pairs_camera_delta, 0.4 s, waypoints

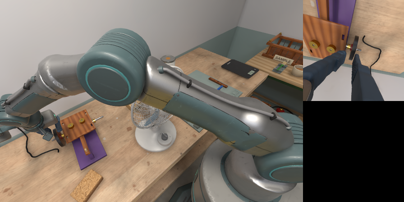R -434 132 646, -18 42 89, -84 41 -37, 22. Base. Camera 658, -4 -71 -70

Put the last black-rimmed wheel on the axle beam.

position x=+86 y=-105 z=-16 rotation rx=-14.5 ry=+4.1 rz=-10.5 | base forward=+0 left=+0 turn_left=+0.0
